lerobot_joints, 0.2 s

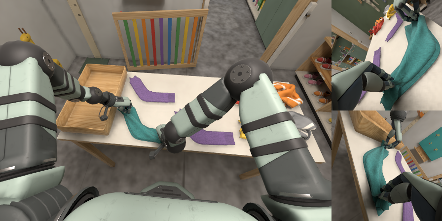R joints 104 -9 47 117 43 43 1, 373 49 38, -1 1 -100, 89 45 0, 0, tips 12 32 105, 18 42 105, 2 41 105, -11 38 102. L joints 111 20 -10 92 -39 -8 -72, 499 237 39, 1 0 -100, -52 85 0, 0, tips 11 -34 105, 18 -43 106, 3 -42 106, -11 -38 103. Torso joints 747. Base. Head 5 58. Camera 124 8 686, 52 5 -85, 9 -100 0
{"right_j1.pos": 104.2, "right_j2.pos": -8.8, "right_j3.pos": 46.7, "right_j4.pos": 116.8, "right_j5.pos": 43.0, "right_j6.pos": 42.5, "right_j7.pos": 0.8, "right_grip.pos": 0, "right_thumb_x.pos": 12.3, "right_thumb_y.pos": 32.1, "right_thumb_z.pos": 105.4, "right_index_x.pos": 18.3, "right_index_y.pos": 41.6, "right_index_z.pos": 105.4, "right_middle_x.pos": 1.6, "right_middle_y.pos": 40.9, "right_middle_z.pos": 104.9, "right_ring_x.pos": -10.5, "right_ring_y.pos": 37.8, "right_ring_z.pos": 101.7, "left_j1.pos": 111.4, "left_j2.pos": 19.7, "left_j3.pos": -9.8, "left_j4.pos": 92.4, "left_j5.pos": -39.2, "left_j6.pos": -7.6, "left_j7.pos": -71.6, "left_grip.pos": 0, "left_thumb_x.pos": 11.5, "left_thumb_y.pos": -34.4, "left_thumb_z.pos": 105.2, "left_index_x.pos": 18.2, "left_index_y.pos": -43.4, "left_index_z.pos": 105.9, "left_middle_x.pos": 2.8, "left_middle_y.pos": -42.4, "left_middle_z.pos": 105.5, "left_ring_x.pos": -10.5, "left_ring_y.pos": -38.2, "left_ring_z.pos": 102.6, "t1.pos": 747.5, "forward.pos": 0.0, "left.pos": 0.0, "turn_left.pos": 0.0, "pan.pos": 5.1, "tilt.pos": 58.1}

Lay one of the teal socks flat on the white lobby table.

{"right_j1.pos": 102.3, "right_j2.pos": -7.5, "right_j3.pos": 45.5, "right_j4.pos": 115.1, "right_j5.pos": 40.5, "right_j6.pos": 43.2, "right_j7.pos": -2.9, "right_grip.pos": 1, "right_thumb_x.pos": 17.1, "right_thumb_y.pos": 65.6, "right_thumb_z.pos": 87.8, "right_index_x.pos": 15.0, "right_index_y.pos": 21.6, "right_index_z.pos": 94.6, "right_middle_x.pos": 4.1, "right_middle_y.pos": 33.3, "right_middle_z.pos": 100.6, "right_ring_x.pos": -10.5, "right_ring_y.pos": 38.5, "right_ring_z.pos": 102.1, "left_j1.pos": 108.9, "left_j2.pos": 19.3, "left_j3.pos": -8.5, "left_j4.pos": 89.7, "left_j5.pos": -38.8, "left_j6.pos": -7.5, "left_j7.pos": -70.7, "left_grip.pos": 0, "left_thumb_x.pos": 16.7, "left_thumb_y.pos": -66.2, "left_thumb_z.pos": 88.3, "left_index_x.pos": 15.7, "left_index_y.pos": -23.8, "left_index_z.pos": 96.4, "left_middle_x.pos": 4.1, "left_middle_y.pos": -33.2, "left_middle_z.pos": 100.3, "left_ring_x.pos": -10.5, "left_ring_y.pos": -38.4, "left_ring_z.pos": 102.5, "t1.pos": 748.3, "forward.pos": -0.1, "left.pos": 0.1, "turn_left.pos": 0.0, "pan.pos": 5.1, "tilt.pos": 58.1}
